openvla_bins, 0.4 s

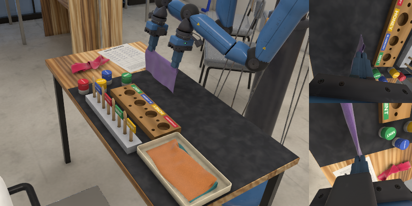R -13 -256 1526, -23 86 45, -81 8 -58, 2. L 88 -165 1395, -23 86 44, -82 7 -57, 1. Base. Camera 790, 6 -83 -56

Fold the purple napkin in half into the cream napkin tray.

128 128 128 128 128 128 3 128 128 128 128 128 128 3 128 128 128
